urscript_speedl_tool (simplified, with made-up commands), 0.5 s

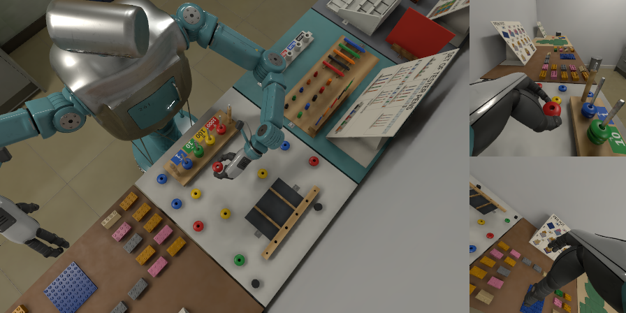R -415 664 46, 0 100 0, 68 0 -73, 96, tips 15 -12 123, 21 106 124, 4 106 125. L -48 946 265, -61 77 19, 29 0 96, 20, tips 16 -22 124, 15 -70 126, 7 -45 65. Base. Camera 1882, 1 95 31, 100 -1 0

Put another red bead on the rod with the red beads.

right: speedl(in_tool([0.000, 0.000, 0.000, 0.00, 0.00, 0.00]), a=5)
right: rq_move(0)
right: set_thumb([0.000, 0.000, 0.000])
right: set_index([0.000, 0.000, 0.000])
right: set_middle([0.000, 0.000, 0.000])
left: speedl(in_tool([0.099, 0.191, -0.054, -0.44, 0.00, 0.52]), a=5)
left: rq_move(241)
left: set_thumb([-0.001, -0.003, 0.000])
left: set_index([0.000, 0.004, 0.000])
left: set_middle([0.000, 0.000, 0.000])
set_base([0.000, 0.000, 0.000])
